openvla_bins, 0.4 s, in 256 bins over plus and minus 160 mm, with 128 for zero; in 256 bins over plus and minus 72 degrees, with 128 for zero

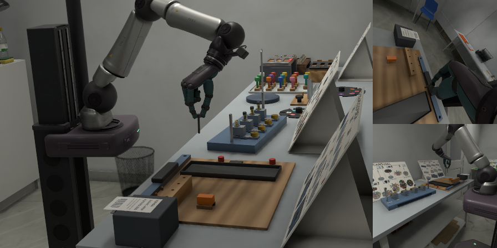R 32 -29 1569, 1 98 22, -89 11 -45, 2, tips 15 34 124, 16 57 125, 7 44 63, -10 42 56, -22 41 51. Base. Camera 568, -6 -97 -25

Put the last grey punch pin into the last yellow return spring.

159 106 203 127 117 125 0 128 128 128 128 128 128 128 128 128 128 128 128 128 128 128 128 128 128
